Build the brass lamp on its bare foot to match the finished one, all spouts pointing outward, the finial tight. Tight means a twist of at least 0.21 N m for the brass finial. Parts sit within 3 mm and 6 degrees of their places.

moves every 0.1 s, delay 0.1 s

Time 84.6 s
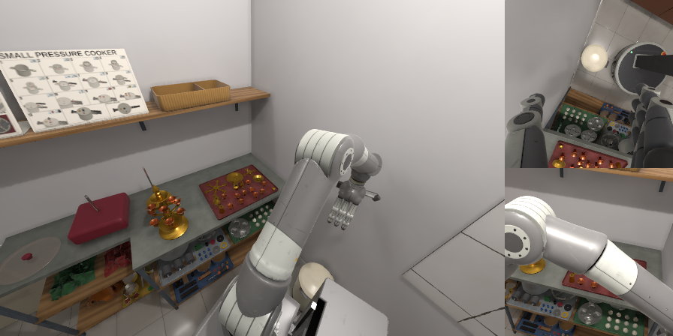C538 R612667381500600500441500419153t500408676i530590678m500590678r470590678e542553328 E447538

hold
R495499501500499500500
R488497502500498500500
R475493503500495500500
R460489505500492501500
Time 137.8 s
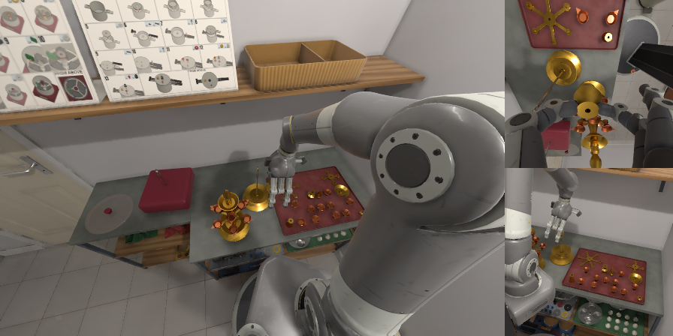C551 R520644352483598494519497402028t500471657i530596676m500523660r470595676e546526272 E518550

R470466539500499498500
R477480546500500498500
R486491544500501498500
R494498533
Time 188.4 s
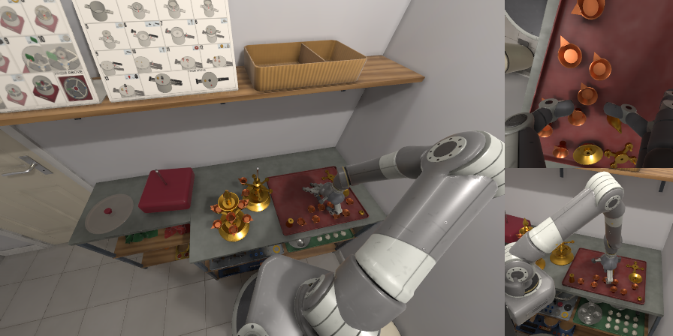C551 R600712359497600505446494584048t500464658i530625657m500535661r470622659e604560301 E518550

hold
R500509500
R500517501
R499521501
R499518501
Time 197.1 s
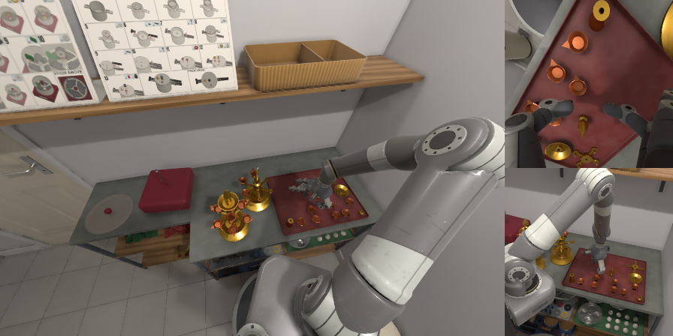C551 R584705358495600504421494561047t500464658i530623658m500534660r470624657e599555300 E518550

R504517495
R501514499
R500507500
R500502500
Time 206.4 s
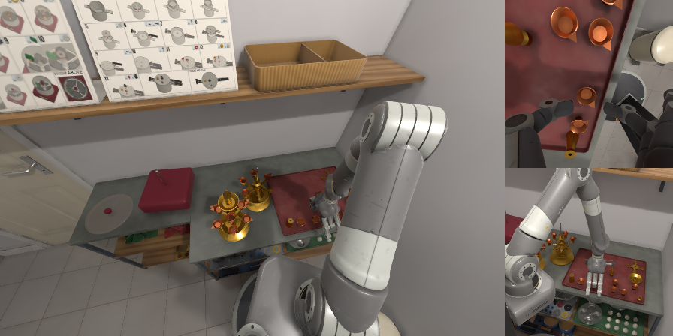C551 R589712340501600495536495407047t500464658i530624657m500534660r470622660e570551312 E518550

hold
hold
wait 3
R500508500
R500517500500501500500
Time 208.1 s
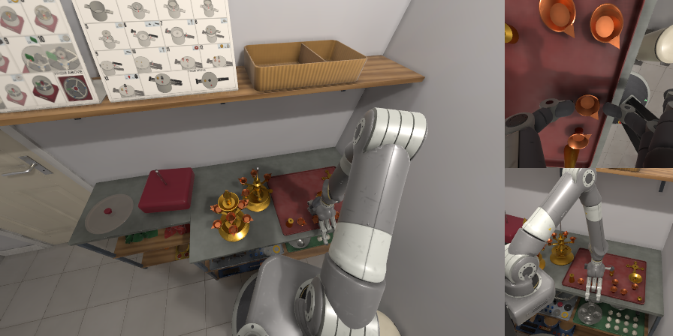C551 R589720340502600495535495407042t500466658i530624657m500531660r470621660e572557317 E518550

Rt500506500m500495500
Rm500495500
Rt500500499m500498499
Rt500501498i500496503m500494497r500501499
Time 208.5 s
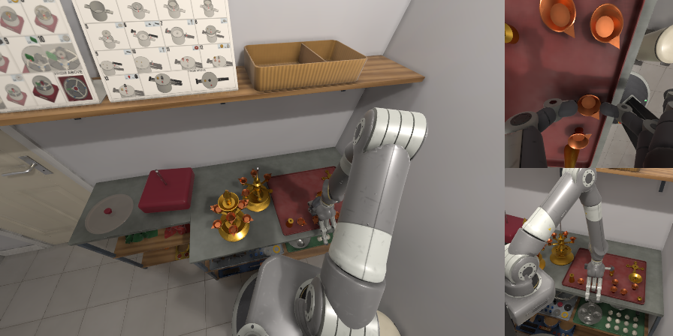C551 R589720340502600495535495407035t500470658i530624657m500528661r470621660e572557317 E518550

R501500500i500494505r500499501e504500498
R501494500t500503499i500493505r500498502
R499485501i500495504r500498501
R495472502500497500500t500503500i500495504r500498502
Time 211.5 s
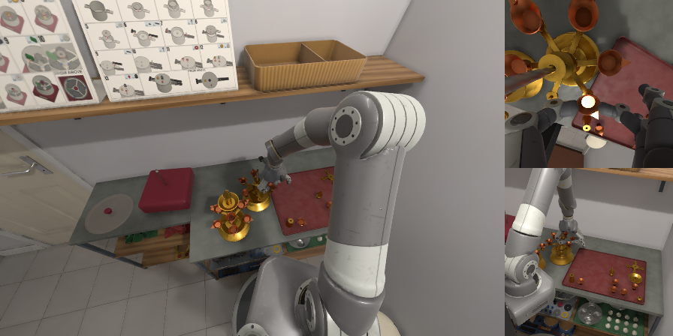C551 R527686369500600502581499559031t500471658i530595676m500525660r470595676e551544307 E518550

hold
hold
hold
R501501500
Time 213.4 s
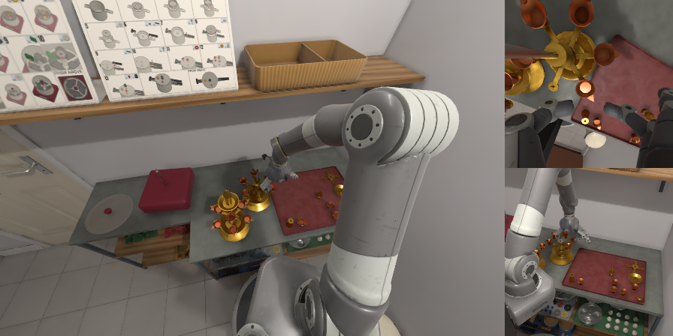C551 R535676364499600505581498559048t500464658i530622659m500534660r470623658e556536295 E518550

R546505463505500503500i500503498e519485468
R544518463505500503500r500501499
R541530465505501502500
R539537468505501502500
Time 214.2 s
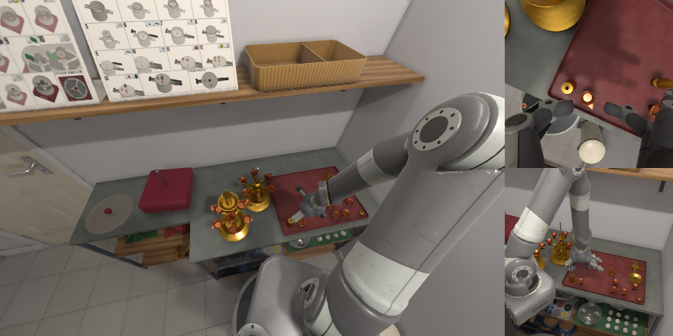C551 R567702338491598519581496559048t500464658i530625657m500534660r470623658e578541295 E518550

R505529497
R502518499
R501508500
R500502500500500500500
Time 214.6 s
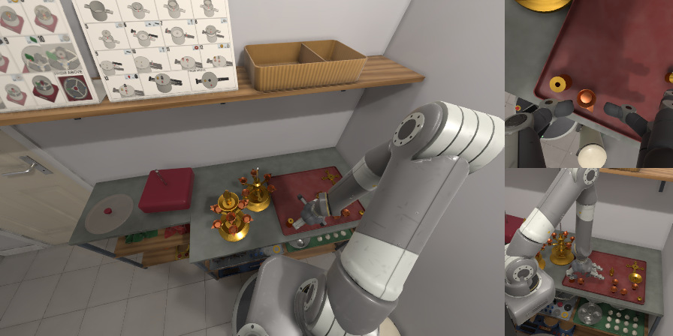C551 R569711337492598520581495558048t500464658i530625657m500534660r470623658e580547303 E518550

R499500500
hold
R500500500
hold
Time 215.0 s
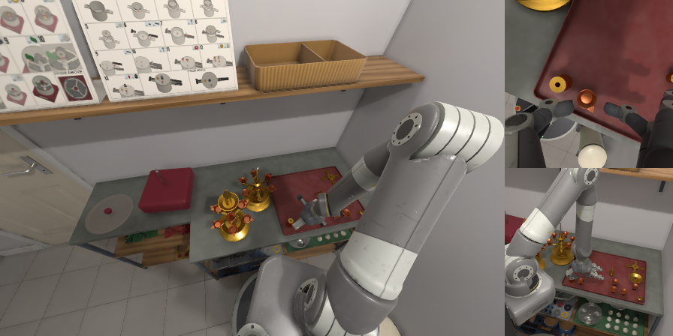C551 R569712337492598520581495558048t500464658i530625657m500534660r470623658e580547303 E518550

hold
R500508500500499500500
R499517500500498500500
R499520500
R500518500
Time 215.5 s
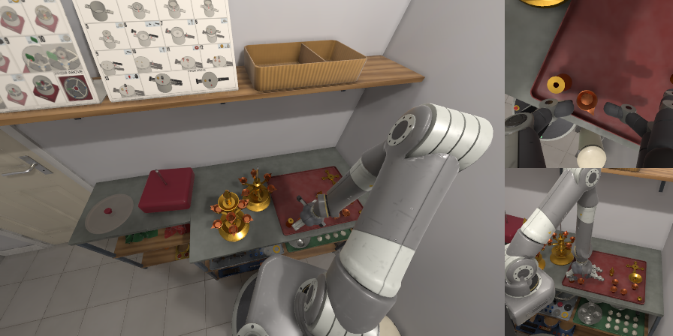C551 R568716337491598520580495560048t500464658i530625657m500534660r470623658e581552309 E518550

R500510499
R500503500
hold
hold
Rt500504500m500495500
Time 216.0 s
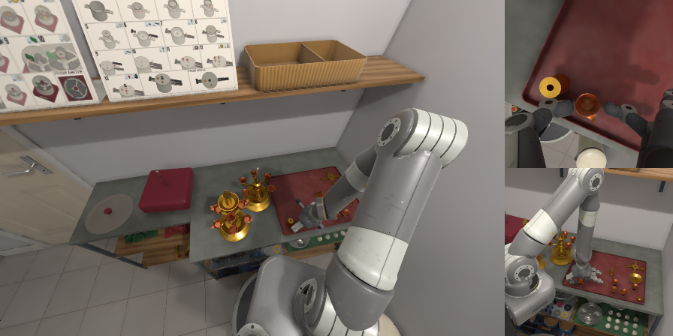C551 R569720337491598520580495560048t500464658i530625657m500534660r470623658e581555311 E518550

hold
Rm500495500
Rt500506500m500495500
Rm500495500
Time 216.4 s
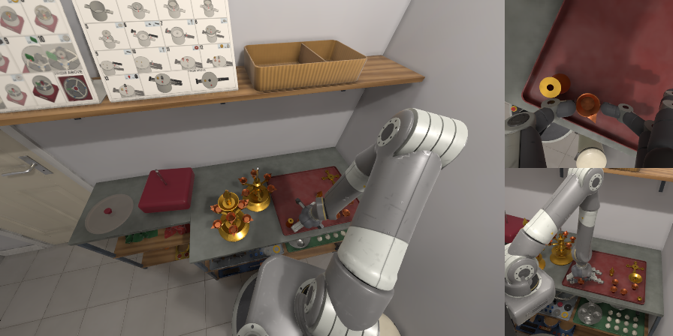C551 R569720337491598520580495559038t500468658i530625657m500529660r470623658e581555311 E518550

Rt500505500m500495500
Rt500500499m500497498r500501499
Rt500501498i500497502m500494497r500498501
R500497500i500495504r500496503
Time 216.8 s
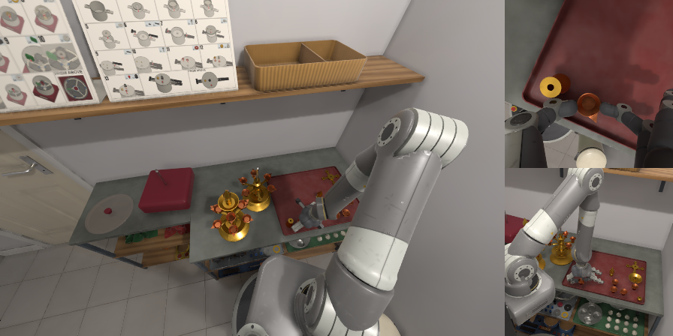C551 R569720337491598520580495559034t500469658i530623658m500527660r470622659e581555311 E518550

R500489500t500503499i500495504r500496503
R498476500499502500500t500503499i500498501m500496499
R495460501498505499500t500504499i500499500r500501499
R489454504497510498500t500505499m500494499r500501499
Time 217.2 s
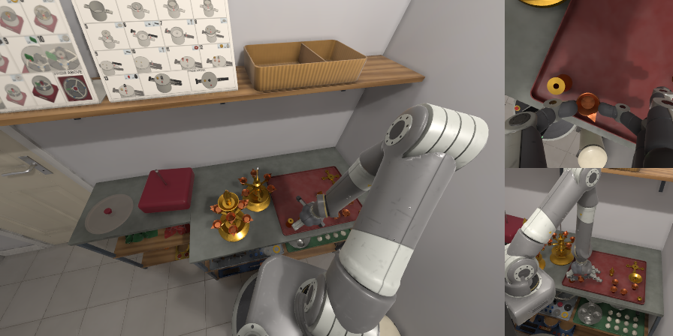C551 R568710337493598519582495556032t500470657i530612667m500525659r470613667e577545302 E518550

R479459507495515498500i500501499m500493498r500501500e455470474
R474465510493518498500t500506498i500502499m500492497r500499500e455478480
R465469516492519498500t500507497i500501499m500490496r500499500e462486486
R453474521491520498500i500500499r500495503e466494496
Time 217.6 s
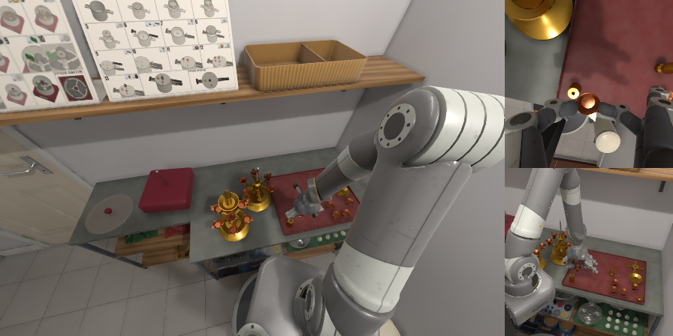C551 R557693341499599511594497534032t500471658i530610669m500525660r470611668e559535292 E518550

R444480525492520498500i500498501r500492505e466501506
R438485527494519499500i500494504r500492505
R437488525495520501500i500492505r500493504
R440488520497521502500i500494504r500495503
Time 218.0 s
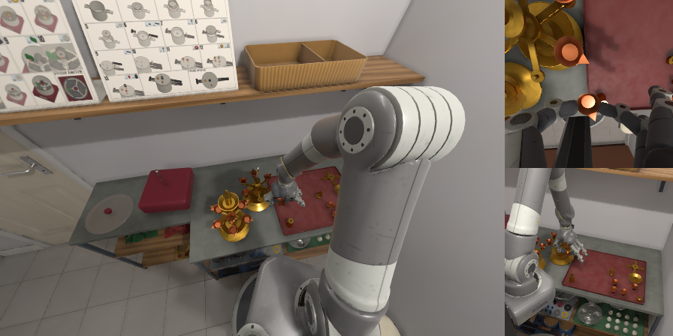C551 R531686352503600501600497504032t500471658i530605672m500525660r470603673e545536296 E518550

R449488515499519501500
R463489509500516501500i500499500r500497501
R478494504501511501500
R492502501501505501500
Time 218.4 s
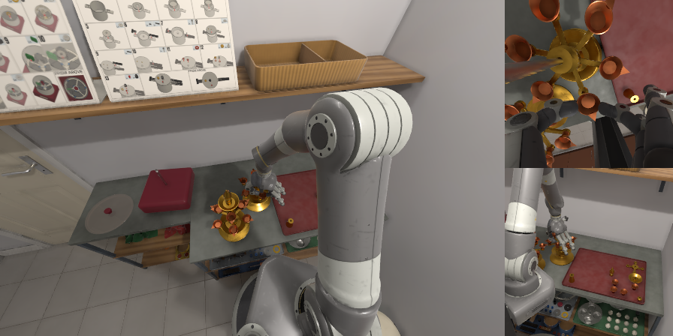C551 R514682356502600499598498479032t500471658i530601674m500525660r470598675e537538296 E518550

R498506500i500497501r500497501
Ri500496502r500496501
R500501500500500500500i500495502
hold
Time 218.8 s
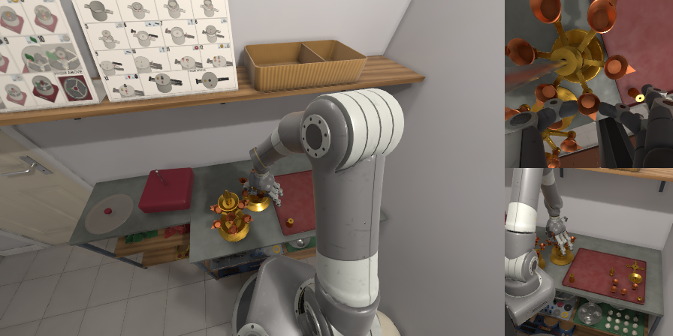C551 R513683356502600500597498478032t500471658i530598675m500525660r470594676e536538297 E518550

Ri500497501
hold
R501499500
hold
hold
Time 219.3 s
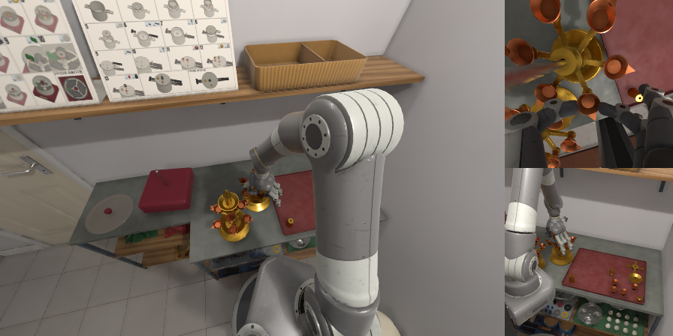C551 R513683356502600500597498478032t500471658i530595676m500525660r470594676e536538297 E518550

hold
R499502500502500500500
R499504500504499499500
R499506500504499499500
R499507500
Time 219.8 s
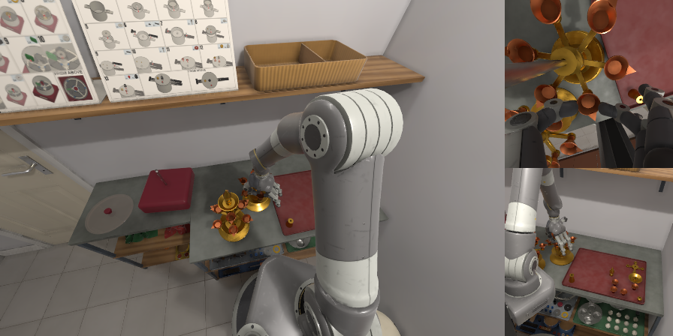C551 R513684356502600503598499478032t500471658i530595676m500525660r470594676e534538297 E518550

R500508500501500500500
R501508500
hold
R500501499
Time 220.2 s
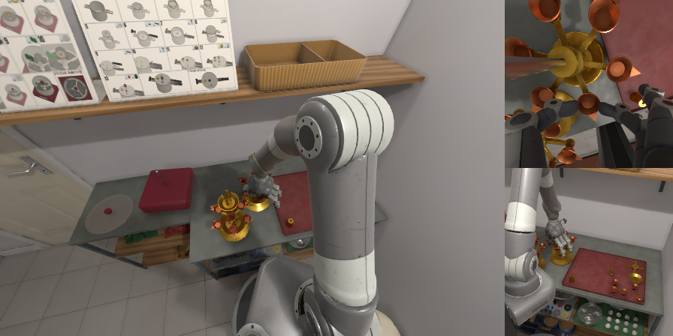C551 R513688356502600505598499478032t500471658i530595676m500525660r470594676e534539298 E518550

hold
hold
R500500500t500505498m500492497
R500499500t500502499m500497499
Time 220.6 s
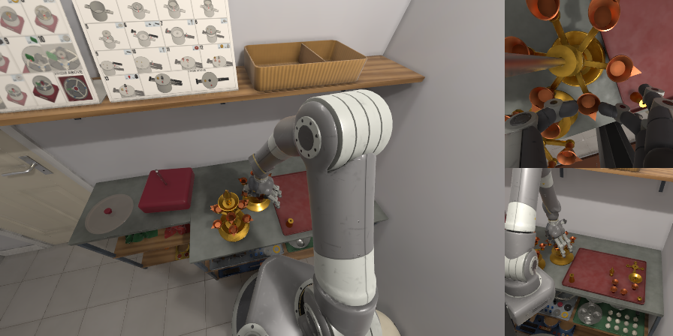C551 R513688356502600505598499478032t500471658i530595676m500525660r470594676e534539298 E518550

Rt500499500m500501500
R500499500t500498500m500502500
R500498500t500496500m500504500
R500497500t500495500m500505500
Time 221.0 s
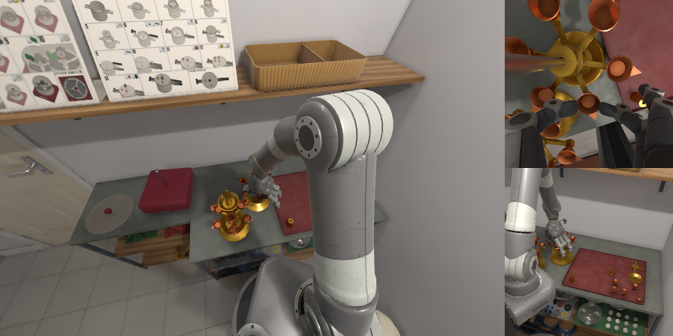C551 R513687356502600505598499478035t500469658i530595676m500527660r470594676e534539298 E518550

R501492499t500492502i500514493m500508501r500513493
R502485498t500494502i500520489r500517491
R509476499500498500500i500522486r500522488
R520470502500497500500i500515489r500514491
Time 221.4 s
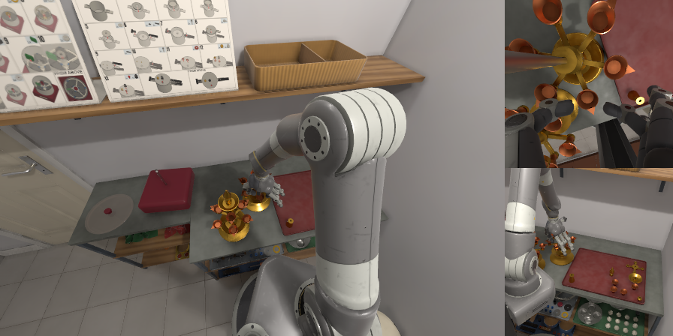C551 R514681356502600505598499480049t500463659i530613666m500535661r470611667e536536293 E518550

R537472512499494500500i500511492r500512491
R550480521499489499500
R557489529498486499500i500503497r500504497
R559496531498484499500i500501499r500503497e528508517
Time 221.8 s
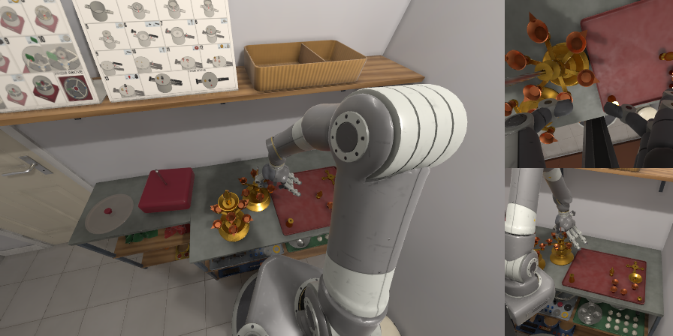C551 R534671364502600504600498494050t500462660i530623659m500535661r470619662e546534291 E518550

R559502533499482499500i500503497r500505496
R558506533499480499500r500505496
R557509533499479499500
R556511533499479498500
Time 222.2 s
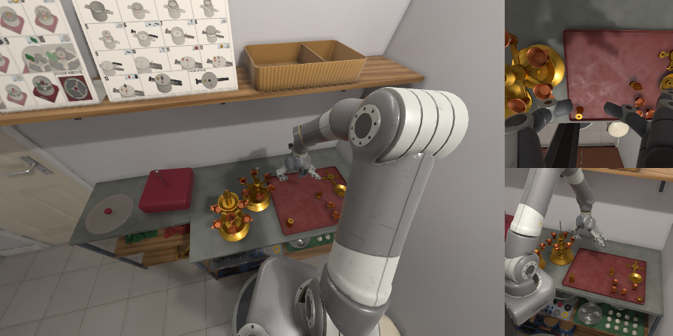C551 R559674379502600503597497524050t500462660i530622659m500535661r470624658e559541302 E518550

R557513533500479498500r500501499
R557515532500479498500
R557516530500479499500
R556518530501480499500
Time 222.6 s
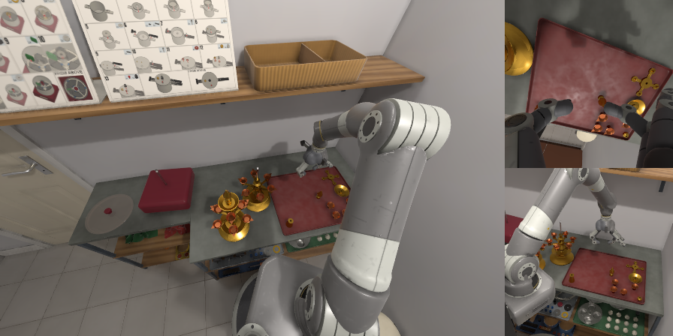C551 R585680393503600502584496554050t500462660i530622659m500535661r470623659e572552313 E518550

R556520529501482498500
R556521528501484498500
R555523527502485499500
R555527525502486500500
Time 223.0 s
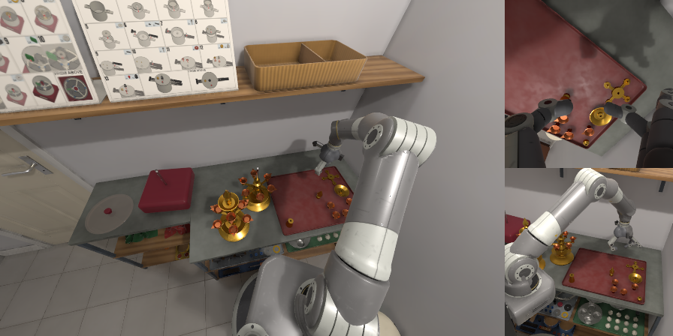C551 R609689406504600503567495574050t500462660i530622659m500535661r470623659e586569321 E518550

R553532523502488499500
R548537521502491499500
R534540516502494499500
R520541510502497499500
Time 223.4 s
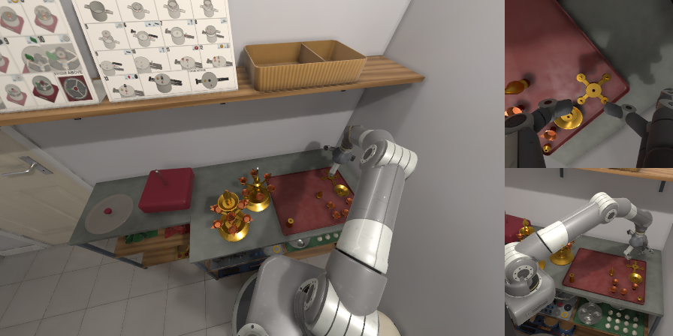C551 R630705414503600505555495583050t500462660i530622659m500535661r470623659e596593327 E518550

R508531505
R501520502501500499500
R499509501
hold
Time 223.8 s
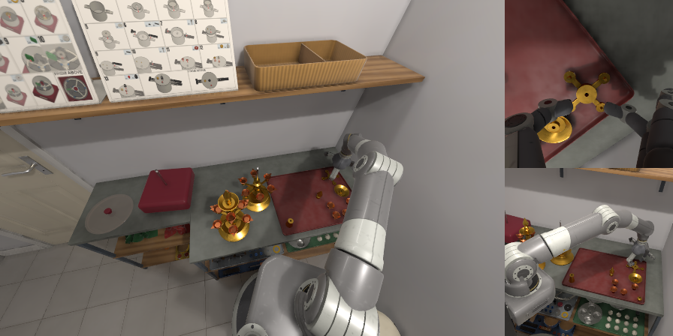C551 R632715415503600505554494584050t500462660i530622659m500535661r470623659e597602329 E518550

hold
hold
hold
hold
hold
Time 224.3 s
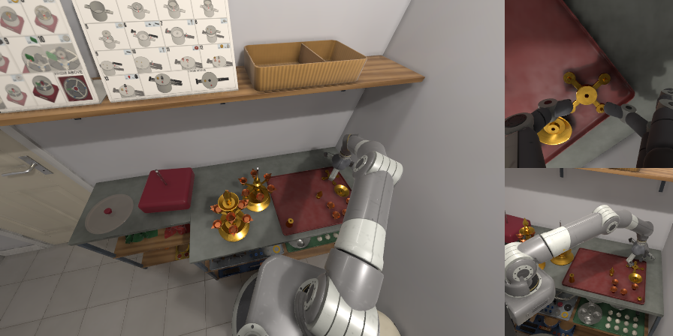C551 R632715415504600506555493584050t500462660i530622659m500535661r470623659e597602329 E518550

R499508500
R499516500
R499520500e503515501
R500518500
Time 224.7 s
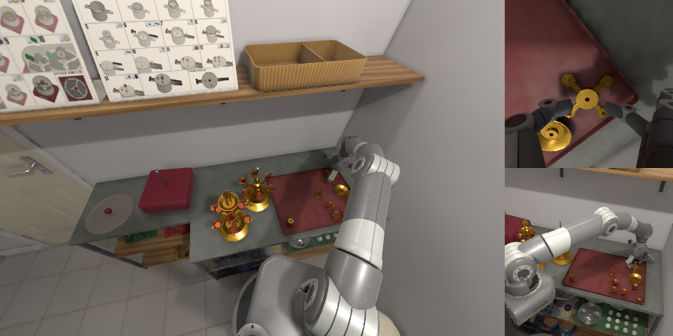C551 R632721415504600505554493584050t500462660i530622659m500535661r470623659e598606330 E518550

R500511500
hold
hold
hold
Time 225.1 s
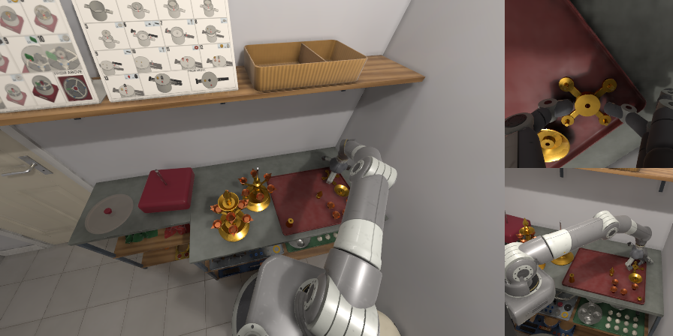C551 R632723416504600506555493584050t500462660i530622659m500535661r470623659e598608330 E518550

Rt500505498i500503497m500496499
Rm500495499
hold
Ri500503497m500494499
Rm500494500
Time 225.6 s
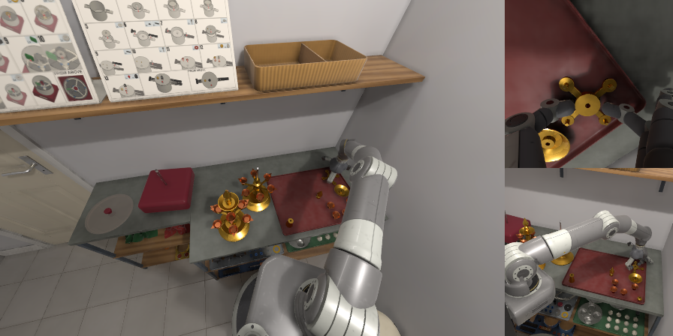C551 R632723416504600506555493584041t500466658i530621660m500531661r470623659e598608330 E518550

Rt500507500m500495500
Rt500506500m500495500
Rt500501500m500499500
Rt500502499i500502498m500493497r500500499
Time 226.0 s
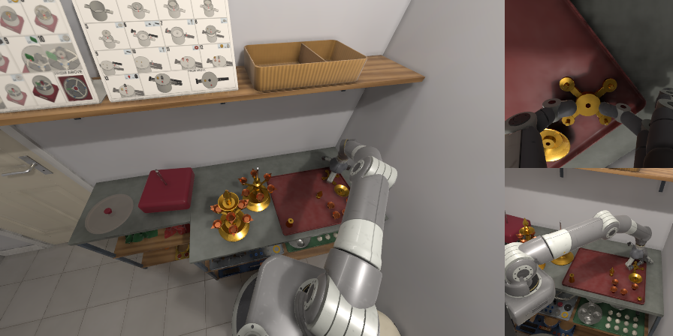C551 R632723416504600506555493584035t500469658i530621660m500527661r470623659e598608330 E518550

Ri500501499r500499501
Rt500503499i500500499m500493497r500499501
Ri500501499r500499500
Rt500504498i500501499m500492496r500499501
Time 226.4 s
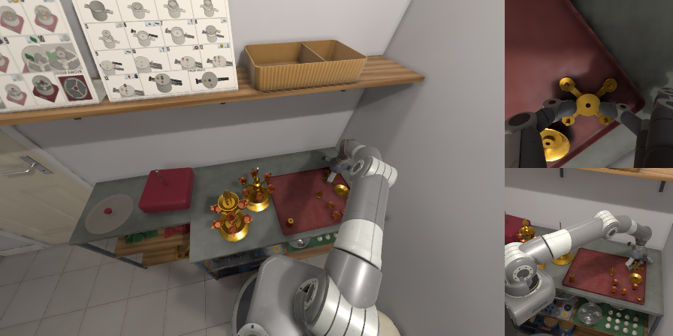C551 R632723416504600506555493584035t500469658i530618663m500526661r470621661e598608330 E518550

Ri500502498m500491496r500498501
Rt500505498i500501499m500490496r500495504
Rm500489495r500496503
R500496500t500506498i500502498r500495504
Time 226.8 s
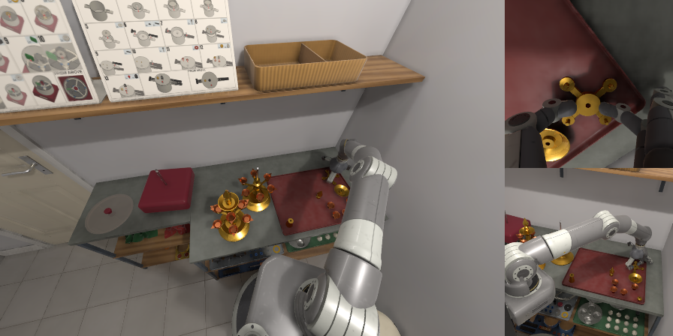C551 R632723416504600506555493584035t500469658i530614666m500526661r470616664e598608330 E518550

R500490500i500502498m500488495r500496503
R500480500t500508497i500502498m500487494
R499471497501500501500
R493459489501499502500t500509496i500504497m500485493r500498501
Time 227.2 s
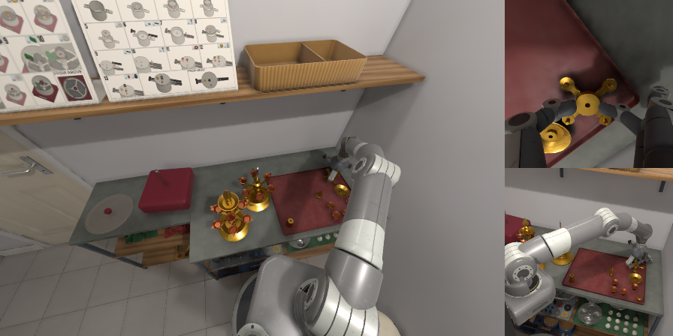C551 R631716415503600506555493583034t500468659i530611668m500526661r470613667e598601328 E518550

R486451481502498503500t500510496i500504497r500497502
R478449474502498504500
R471451469501498504500t500511495i500503498m500483492r500496503
R466453467501498503500
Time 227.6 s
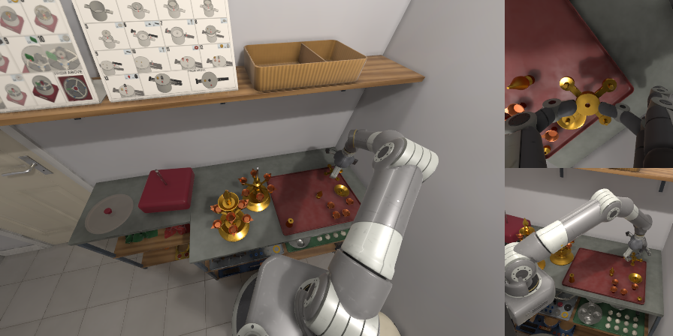C551 R623695405499600510552492585034t500468659i530611668m500526661r470609669e598574317 E518550

R460454467501499503500t500512494i500501499m500482491e488446466
R455455467
R452457469499500502500t500513494i500499501m500480490
R448460472i500496502
